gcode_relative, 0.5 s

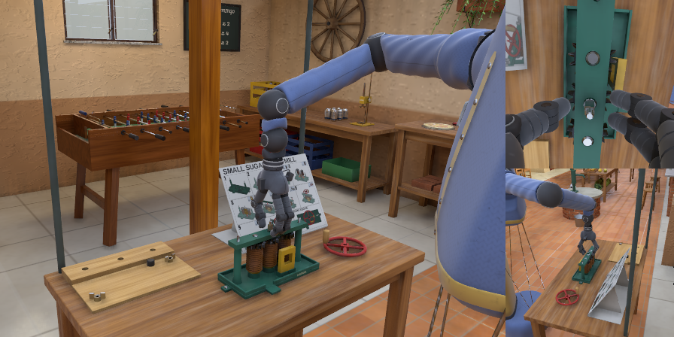R 610 -391 161, 0 1 -100, -87 50 0, 47, tips 0 -35 176, 15 34 178, -15 34 178. Base. Camera 220 802 685, 34 -90 -27, -93 -36 3

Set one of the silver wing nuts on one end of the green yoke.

G91 G1 X69.0 Y68.5 Z36.9 A-1.0 B-17.4 C-5.9 S46.8
